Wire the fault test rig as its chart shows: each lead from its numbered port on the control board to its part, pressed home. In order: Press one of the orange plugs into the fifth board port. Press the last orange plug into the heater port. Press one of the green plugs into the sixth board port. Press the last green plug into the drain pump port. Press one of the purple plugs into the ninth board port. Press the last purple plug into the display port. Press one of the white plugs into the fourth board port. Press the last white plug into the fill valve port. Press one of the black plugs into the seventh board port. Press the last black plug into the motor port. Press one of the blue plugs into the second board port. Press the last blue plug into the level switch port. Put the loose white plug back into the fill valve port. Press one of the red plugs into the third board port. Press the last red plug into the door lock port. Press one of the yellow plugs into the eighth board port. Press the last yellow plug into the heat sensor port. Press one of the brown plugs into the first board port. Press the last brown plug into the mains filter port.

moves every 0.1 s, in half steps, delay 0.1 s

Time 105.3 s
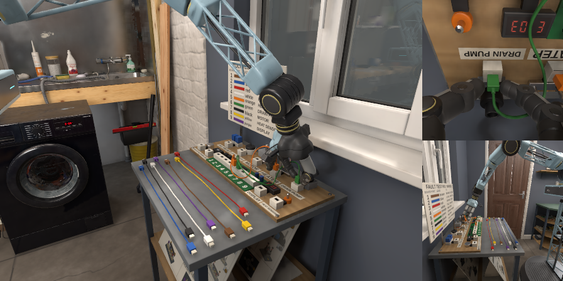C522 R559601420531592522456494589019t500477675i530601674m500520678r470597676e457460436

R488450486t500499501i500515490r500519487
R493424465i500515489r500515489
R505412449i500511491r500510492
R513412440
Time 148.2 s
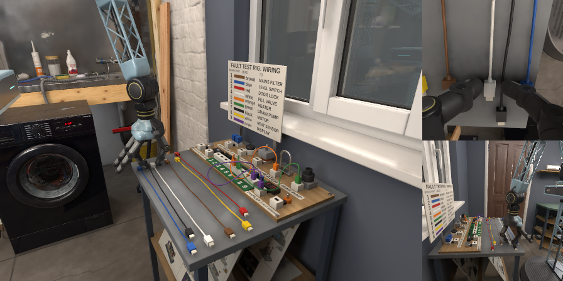C522 R438611471500600501411500455020t500476676i530624658m500520678r470623658e400433476

Rt500504500m500495500
Rt500504500
Rt500504500m500495500
Rt500504500m500495500
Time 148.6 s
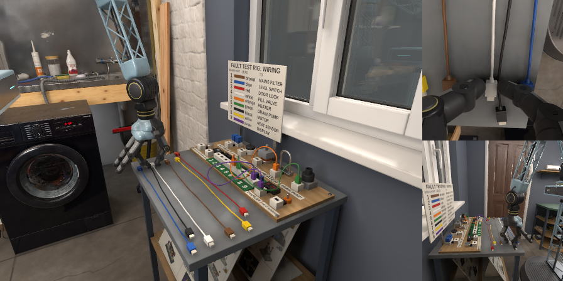C522 R438611471500600501411501455014t500479676i530624658m500516678r470623658e401433476

Rt500502500i500499500m500496499r500501499
Rt500504499i500496503m500493498r500497502
Rt500505498i500494505m500493497r500495505
Ri500496503r500494505
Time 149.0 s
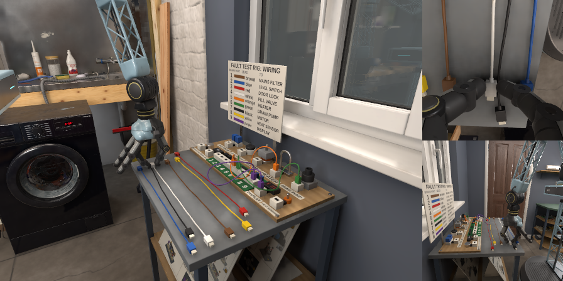C522 R438611471500600501411501455012t500479676i530617664m500515678r470619662e400432476

Ri500498501r500496503
hold
R500500500i500502499r500496503
R500478500r500496503
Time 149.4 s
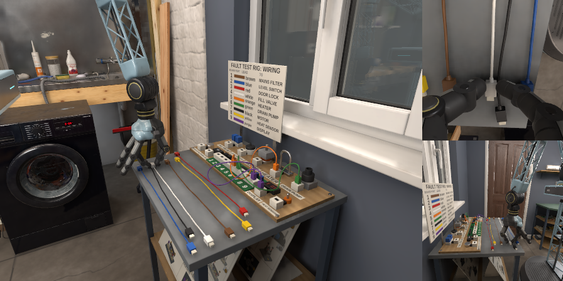C522 R438611471500600501411500455011t500479676i530610669m500514678r470615665e400433476

R500454500
R503430502
R511422506500504500500
R527436518502516501500i500499500
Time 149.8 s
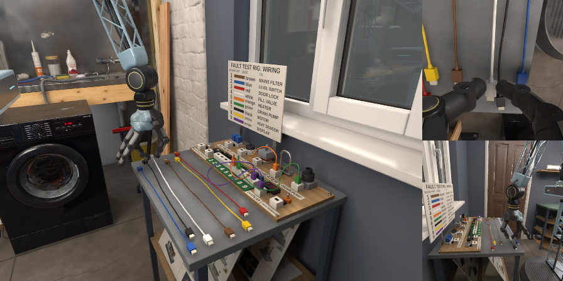C522 R439598472500600501410501456011t500479676i530614666m500514678r470612668e391424474

R542458527504526501500
R558482536504532501500i500498501
R563498539504534501500i500495503
R563506542506536499500i500493504
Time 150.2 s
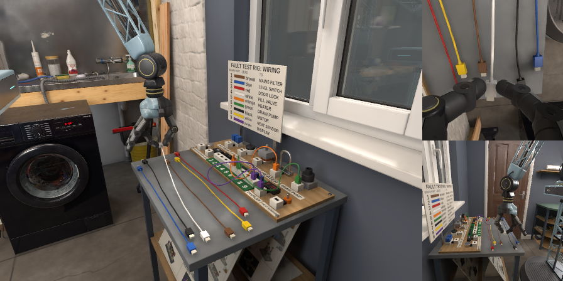C522 R449593479499600504403500477011t500479676i530612667m500514678r470612668e388426477

R565506541508536499500
R566504539508536499500
R565502541507536500500
R563504542507536500500
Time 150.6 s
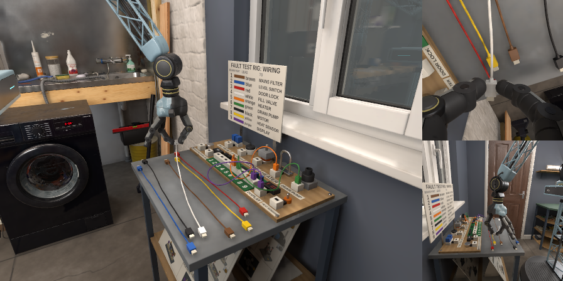C522 R463594487501600508400501503011t500479676i530606670m500514678r470612668e392433480

R563506542508536499500
R566508542508534499500
R568510543506530499500
R559516539504520498500
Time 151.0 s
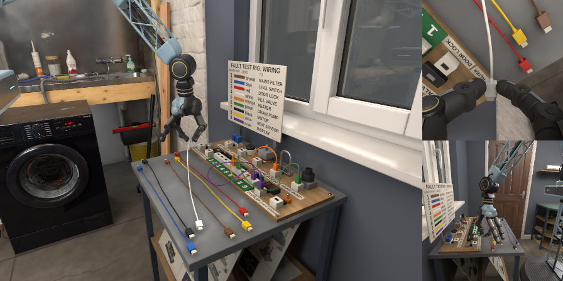C522 R477595497503599512404500528011t500479676i530606670m500514678r470612668e396442483

R544518528
R522512514503502500500
hold
hold
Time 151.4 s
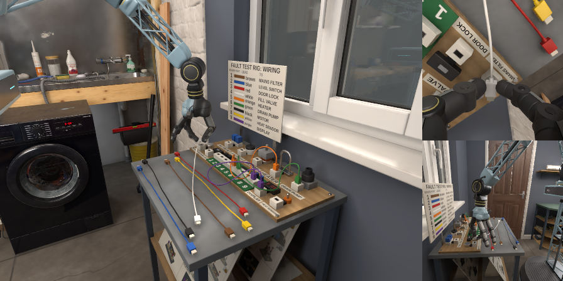C522 R483598500504599513405499532011t500479676i530606670m500514678r470612668e399447484

hold
R501512498
R501524498
R501528498
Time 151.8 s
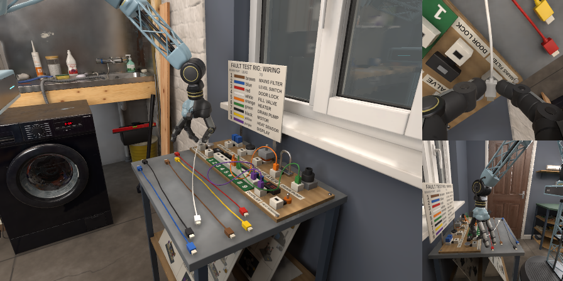C522 R483600500504599513405499532011t500479676i530606670m500514678r470612668e400448484

R500522500
R500518500501498498500
R498518499
R498518499500500500500
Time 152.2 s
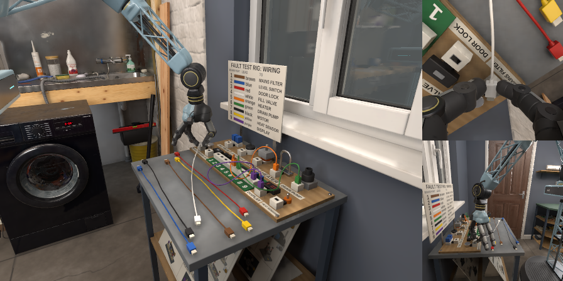C522 R483604500505599514405500531011t500480675i530606670m500514678r470612668e402451485

R500506500
R498488499497502500500
R497476500496506502500
R495474504494514505500
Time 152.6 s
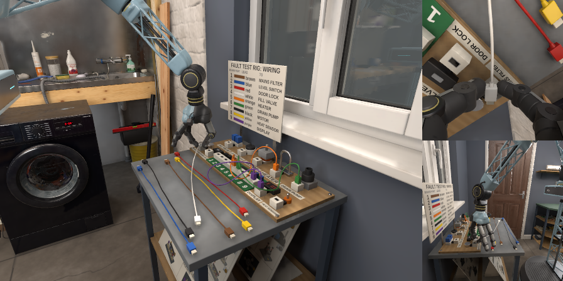C522 R483604500504599513405500532011t500480675i530606670m500515678r470612668e401451485

R493482502491522508500
R492492501487528510500
R492496501486532512500
R492498501486532512500
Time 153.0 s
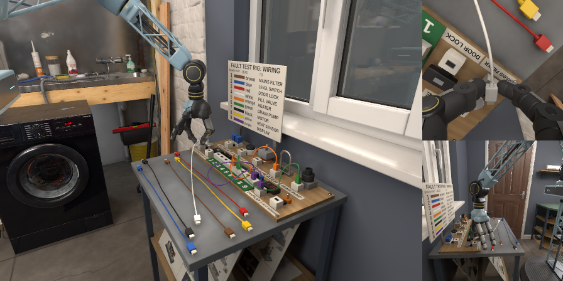C522 R481600500498600504414497551011t500480675i530606670m500515678r470612668e395455489

R490498503486532512500
R490498503486532512500
R490500500486532512500
R490500500486530512500
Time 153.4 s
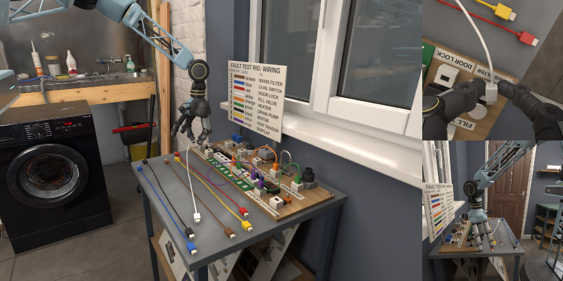C522 R478600501490599496429496570011t500480675i530606670m500515678r470612668e394462492

R492500501486530512500
R490500503486530512500
R492504501486530512500
R494508501488526513500
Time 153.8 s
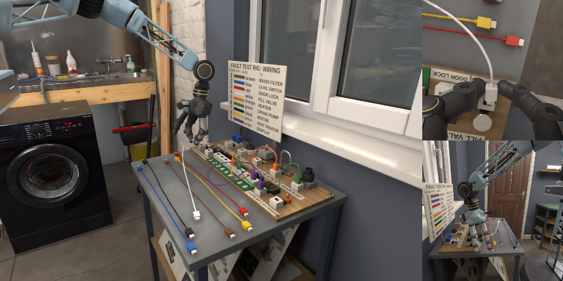C522 R476600501480597489446498584011t500480675i530606670m500515678r470612668e395469493

R496514499490520513500
R498526499492512511500
R500532500496506509500
R503524502499502502500
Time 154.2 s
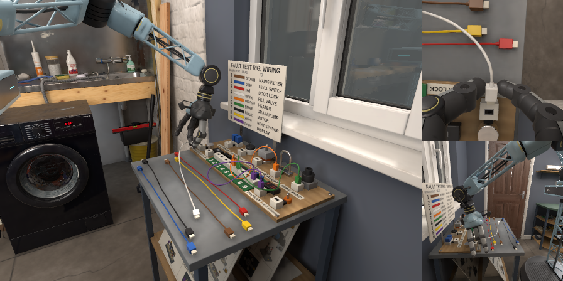C522 R475605501471594485455500589011t500480675i530606670m500515678r470612668e400476493

R508506503505500494500
R506490505510498483500
R508484503514500475500
R508480503516500469500
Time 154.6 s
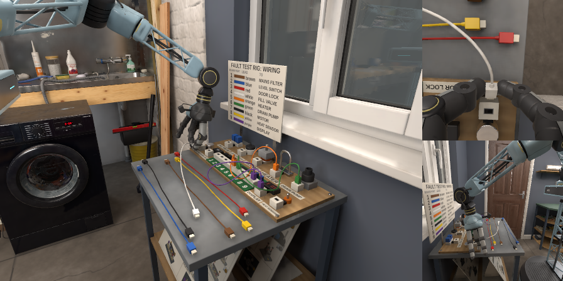C522 R477605502480598491455499589012t500480675i530606670m500515678r470612668e396472494

R508482503517500468500
R509484504516500465500
R511488506515500466500
R508492506512498474500
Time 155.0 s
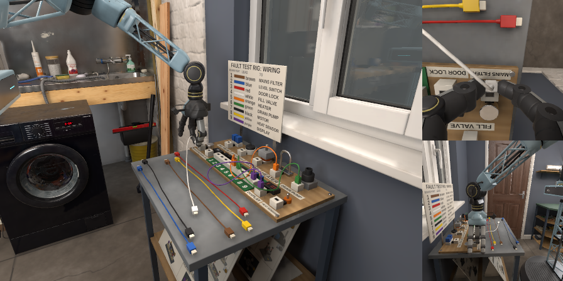C522 R480602503504600502456499590012t500480675i530606670m500515678r470612668e386462495

R508494503509498482500
R506498499504500488500
hold
hold
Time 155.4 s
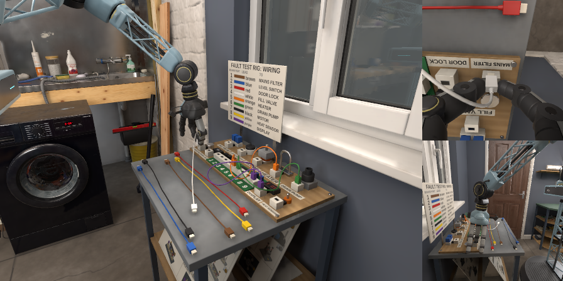C522 R481601503513599506455500589012t500480675i530606670m500515678r470612668e383459495

hold
hold
Rt500506498i500501500m500490496
R500498500t500513496m500480492
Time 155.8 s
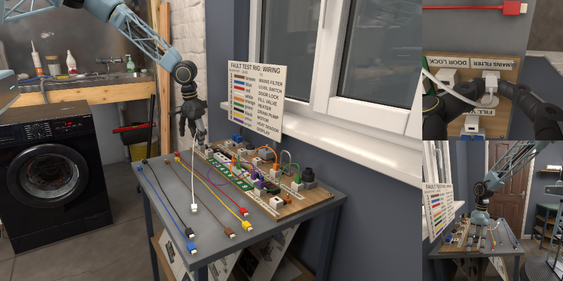C522 R481601504513599506455500589011t500480675i530606670m500515678r470612668e383459495

R502486501t500520492i500498501m500470485r500499501
R503474502502500501500t500522491i500494503m500468483r500497502
R514476505506500502500i500493504m500468483r500496502
R522486507508500503500i500492504r500498501
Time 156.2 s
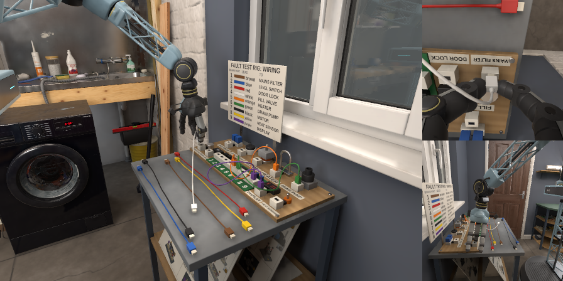C522 R482597504512599508455498589009t500481675i530602672m500514678r470609670e383456494

R521494506r500496502
R508498503503500502500i500495502r500493504
hold
Ri500498501r500494503
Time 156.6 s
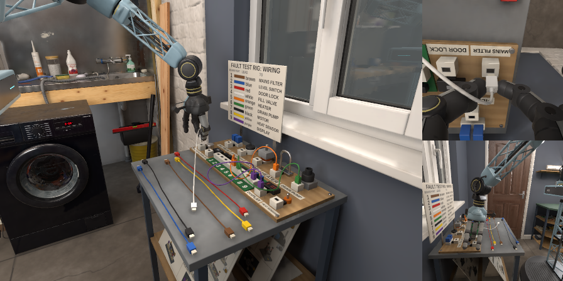C522 R484596505511599511455495589009t500481675i530596675m500514678r470603673e387456493

Rr500496502
Rr500496502
R497504498503500492500r500496502
R495510496506500485500e491480496
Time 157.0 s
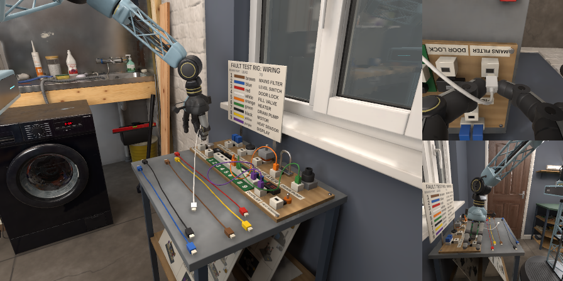C522 R484597505512599512455495589009t500481675i530595676m500514678r470598675e386455492

R494514495504500488500
R497514498
R500516500
R500514500
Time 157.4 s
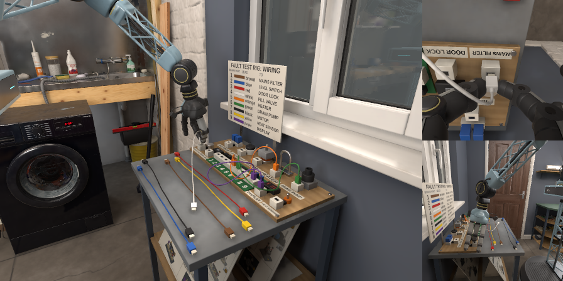C522 R484600505518598513455496589009t500481675i530595676m500514678r470596676e386454492

R500508497
hold
hold
R498512499
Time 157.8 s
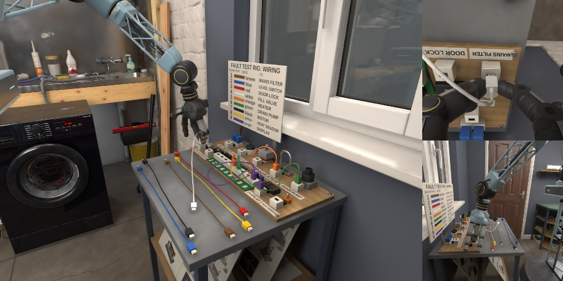C522 R484600505518597513455496589009t500481675i530595676m500514678r470596676e386455492

R498518499
R498520499500500500500
R498520499
R497520500
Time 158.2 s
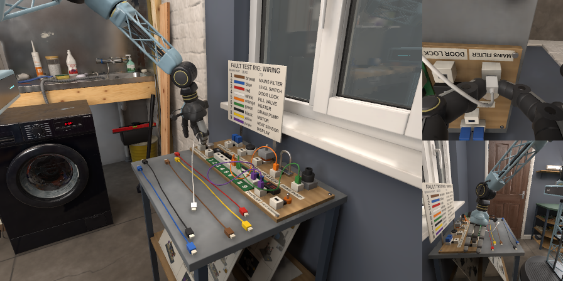C522 R484602505518597513455496589009t500482675i530595676m500514678r470596676e387456493

hold
R497512500
hold
R497510500
R500504500
R501500498t500515494m500475489r500499500
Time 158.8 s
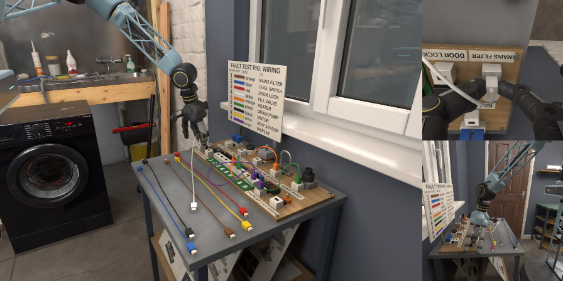C522 R484602505518597514455496589009t500481675i530595676m500514677r470596676e387456493

R501498498t500505498m500491497
Rt500499500m500499500r500501500
Rm500500499r500501500
Rm500500499
Rt500500499m500500499
Rt500497500m500502500
